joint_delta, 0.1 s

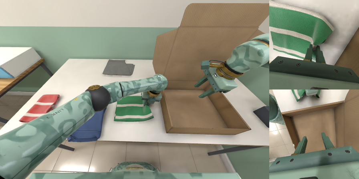R joints 133 71 -124 121 -107 85 -69, 434 -313 240, 16 14 -98, 99 0 16, 50. L joints 76 -15 -88 53 101 -114 106, 476 -79 50, 1 19 -98, -1 -98 -19, 12. Torso joints 313. Base. Head 0 49. Camera 154 0 566, 66 0 -75, 0 -100 0

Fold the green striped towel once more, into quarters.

L508523505540513490518495 B500500500
